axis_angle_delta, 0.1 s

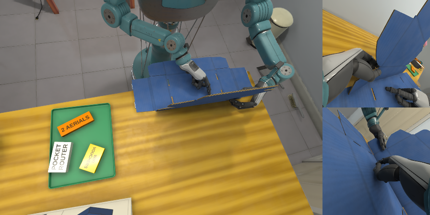R 468 -1 808, 43 8 -90, 73 56 40, 0, tips 33 79 93, 29 110 122, 6 41 64. L 561 111 880, -29 -92 -26, -95 25 16, 0, tips 16 -46 121, 21 -60 124, 4 -58 125. Base. Camera 719 -303 1449, -28 19 -94, 23 97 12

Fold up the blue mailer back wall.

right position: -0.2 -0.2 -1.3; rotation: -0.85 0.52 0.01 1.8; thumb: 0.1 -0.6 0.7; index: 0.1 -0.4 0.1; middle: 0.0 0.0 0.0
left position: -0.1 0.2 -0.2; rotation: 0.23 0.81 -0.54 0.6; thumb: 0.0 -0.5 -0.2; index: 0.0 0.6 -0.2; middle: 0.1 0.6 -0.2
